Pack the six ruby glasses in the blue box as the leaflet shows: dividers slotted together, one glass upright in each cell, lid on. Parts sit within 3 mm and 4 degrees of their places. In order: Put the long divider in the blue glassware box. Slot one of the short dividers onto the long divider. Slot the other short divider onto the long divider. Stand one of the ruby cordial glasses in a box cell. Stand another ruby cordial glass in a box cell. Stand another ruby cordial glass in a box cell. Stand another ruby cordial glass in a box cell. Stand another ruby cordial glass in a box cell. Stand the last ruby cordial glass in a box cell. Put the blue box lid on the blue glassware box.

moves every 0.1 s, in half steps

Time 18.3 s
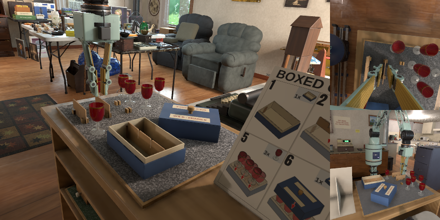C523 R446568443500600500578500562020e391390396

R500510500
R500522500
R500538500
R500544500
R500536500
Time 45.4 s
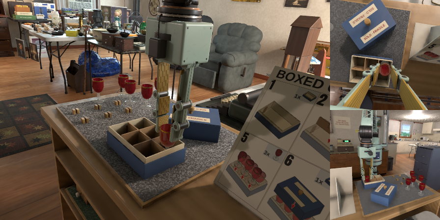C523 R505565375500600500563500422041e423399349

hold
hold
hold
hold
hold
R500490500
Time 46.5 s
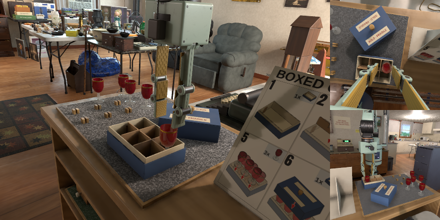C523 R504555379501600500563500422056e419393351

R477488602498502501500
R475496612
R476500613500502500500
R473502613
R473502613503502500500
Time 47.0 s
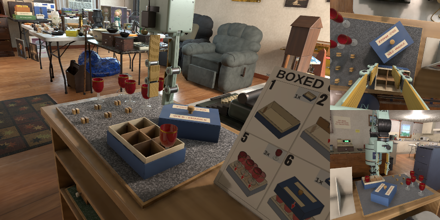C523 R497554407500600499561499421056e414396368

R475502612503502500500
R475500612503502500500
R475500612503502500500
R474504610503502500500
R477506610503502500500
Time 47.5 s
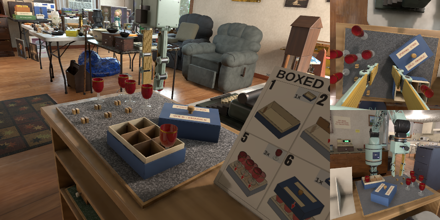C523 R491554437500600499560499420056e409403385

R477506602
R481508585
R487512561
R492516533
R496514514
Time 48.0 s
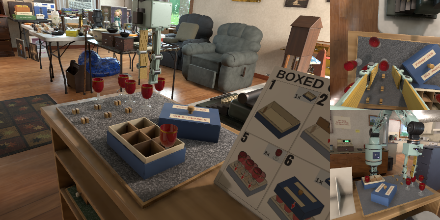C523 R486557456500600499559499419056e406412396

hold
hold
R502500499502502499500
hold
R500500500
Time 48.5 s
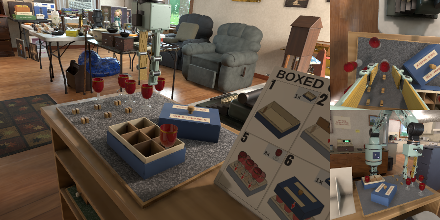C523 R486558457500600500559500419056e406411396

hold
R500504500
R501512502
R501524502
R500534500
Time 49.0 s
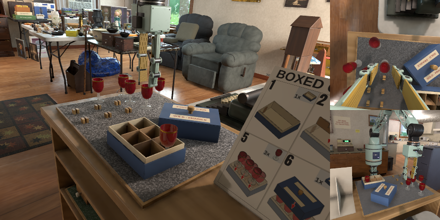C523 R486560457500600500559500419056e406413396

R499536498
R499528498
R500514500
hold
hold
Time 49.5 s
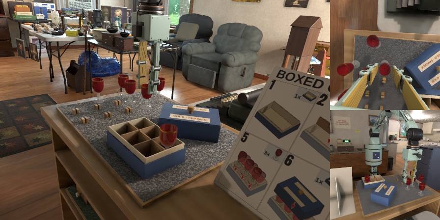C523 R486566457500600500559500419056e408416397

R500500500500500500484
hold
hold
hold
hold
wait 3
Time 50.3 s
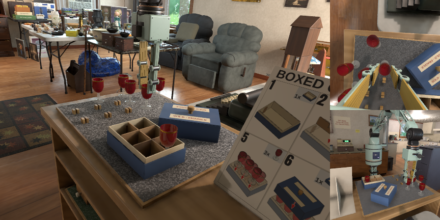C523 R486566457500600500559500419041e408416397

hold
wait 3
R500484500
R500462497500502500500
R503432482500510500500
R505416464500520500500
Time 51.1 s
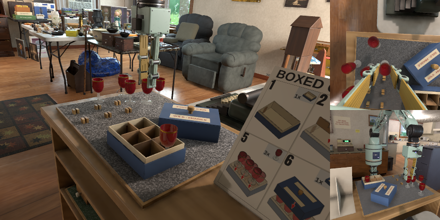C523 R486559456501600500556500417041e406411395

R509418437501530502500
R510432417500534503500
R511454400500536503500
R513466393498538501500
R515476389497538503500
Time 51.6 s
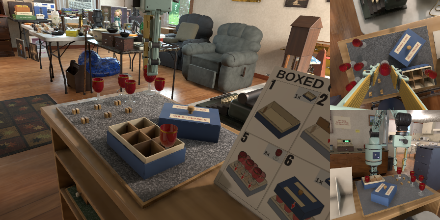C523 R489543434501600501528501404041e405393380

R516484391497538503500
R515492389497538503500
R515494386497538503500
R514498388497536503500
R513500393498534501500
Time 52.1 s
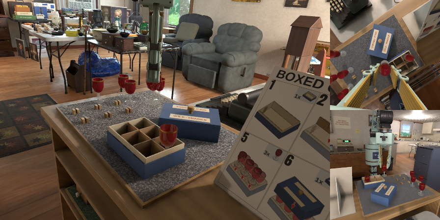C523 R493540404500600501494501400041e408385363

R512498407498526501500
R511500424496518501500
R508502448496510501500
R502500469
R501498486
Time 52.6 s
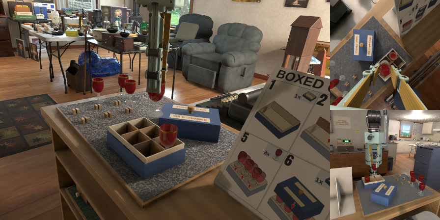C523 R495540387500600501479501402041e409381353

hold
hold
hold
R500512500
R500526500
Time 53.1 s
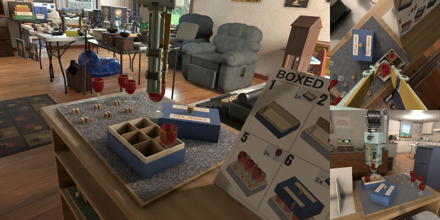C523 R495541386500600500479500402041e410382353

R500546500
R500562500
R500570500
R500570500
R500560500
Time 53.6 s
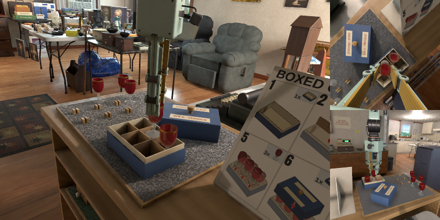C523 R495556386499600500479500402041e416391356

R500548500500500497500
R500532500
R498518501
R500512500
R499508498
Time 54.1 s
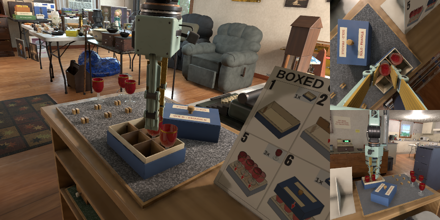C523 R495565386500600500479500402041e418396357

hold
hold
hold
R500500500500500500515
hold
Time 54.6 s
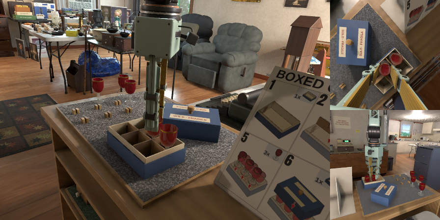C523 R495565386500600500479500402049e418396357

hold
hold
R500498500
R500484500
R500466503
R496452511
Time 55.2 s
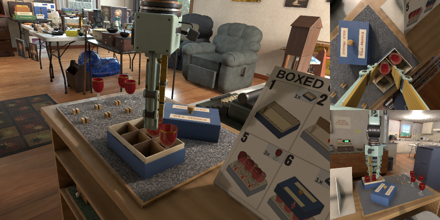C523 R495562386501600500479500402056e417394356

R491452526
R482466558
R471482589
R467494608
R464498611
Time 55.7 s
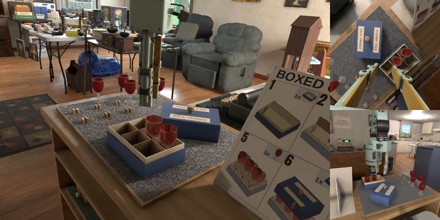C523 R490554403501600500479500402056e411390366

R465500610
R464502611
R465500610
R465502610
R465502610
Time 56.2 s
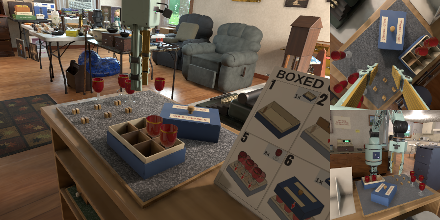C523 R481554432500600499479499402056e404395383

R464502611
R464504608
R467504605
R472506593
R475512575
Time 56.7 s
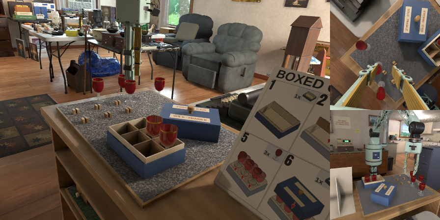C523 R472555460500600498479498402056e398403399

R485514547
R493514522
R498510507
hold
R500500500503500500500
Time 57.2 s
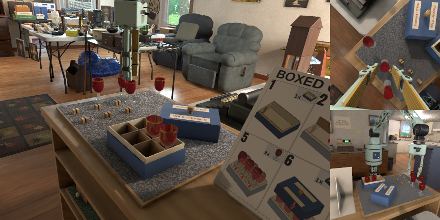C523 R469558467500600499479499402056e397406403

hold
hold
R500508500
R500518500
R500532500
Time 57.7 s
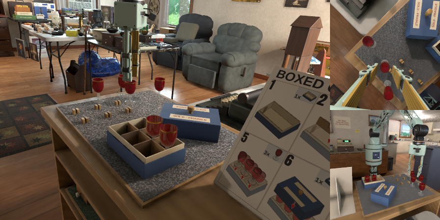C523 R469559467500600500479500402056e397407403

R500538500
R500532500
R500522500
hold
hold
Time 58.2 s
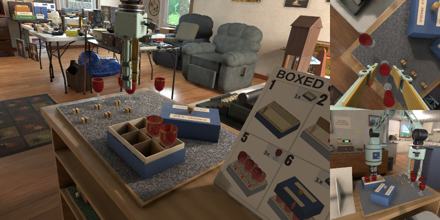C523 R469566467500600500479500402056e399411404

R500500500
R500500500500500500483
hold
hold
hold
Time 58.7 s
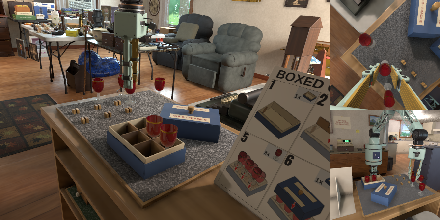C523 R469566467500600500479500402042e399411404

hold
hold
R500484500
R502462496
R506432482
R508416464
